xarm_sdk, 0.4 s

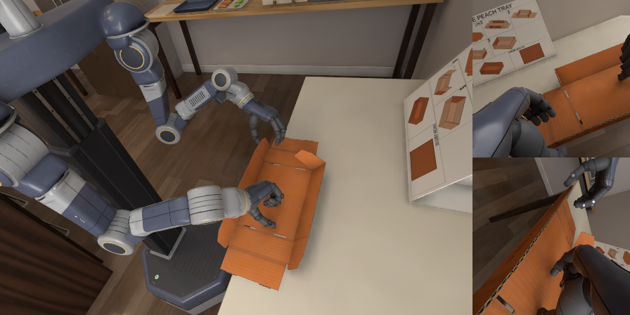R 524 -19 14, 51 3 -86, -4 100 1, 34, tips 11 12 124, 14 79 124, 6 44 73, -10 40 65, -21 40 58. L 443 203 45, 16 -34 -93, -99 -4 -16, 47, tips 15 -16 124, 21 -78 125, 4 -78 125, -12 -79 122, -27 -81 110. Base. Camera 661 -337 600, -38 59 -72, 91 36 -19
right.set_servo_cartesian([523.8, -19.5, 13.9, 179.1, 31.0, -178.2])
right.set_gripper_position(302)
right.move_thumb(11.2, 12.0, 123.6)
right.move_index(13.8, 78.6, 124.1)
right.move_middle(6.0, 43.7, 72.6)
right.move_ring(-9.7, 40.0, 65.0)
right.move_little(-21.3, 39.5, 58.3)
left.set_servo_cartesian([443.3, 203.0, 45.3, -170.1, -20.0, -91.3])
left.set_gripper_position(413)
left.move_thumb(14.9, -16.0, 124.2)
left.move_index(20.8, -77.5, 125.4)
left.move_middle(3.9, -77.6, 125.2)
left.move_ring(-12.3, -78.7, 121.5)
left.move_little(-27.2, -80.8, 109.5)
base.move(0.0, 0.0, 0.0)

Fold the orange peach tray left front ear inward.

right.set_servo_cartesian([523.7, -19.7, 3.1, 179.9, 29.8, -177.8])
right.set_gripper_position(361)
right.move_thumb(15.0, 8.2, 124.0)
right.move_index(15.5, 84.9, 124.9)
right.move_middle(6.0, 43.7, 72.8)
right.move_ring(-9.8, 40.0, 65.1)
right.move_little(-20.6, 39.6, 57.6)
left.set_servo_cartesian([502.7, 168.2, 56.8, -170.1, -20.0, -91.2])
left.set_gripper_position(418)
left.move_thumb(15.1, -15.7, 124.3)
left.move_index(20.9, -78.4, 125.3)
left.move_middle(4.0, -77.8, 125.2)
left.move_ring(-12.3, -78.6, 121.5)
left.move_little(-27.2, -81.0, 109.5)
